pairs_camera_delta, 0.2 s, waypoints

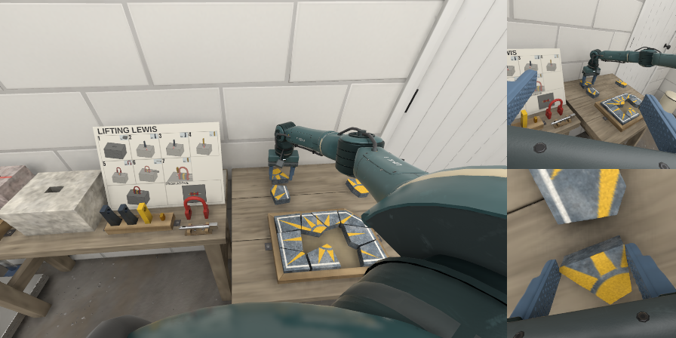R 112 31 831, 0 76 65, -100 -3 3, 70. L -391 83 133, 59 -47 65, 80 37 -46, 110. Base. Head -32 42. Camera 1375, 0 -74 -67

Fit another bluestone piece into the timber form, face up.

R: position x=+2 y=-20 z=-34 grip=-10 | base forward=+0 left=+0 turn_left=+0.0 | head pan=+0.2 tilt=+0.0
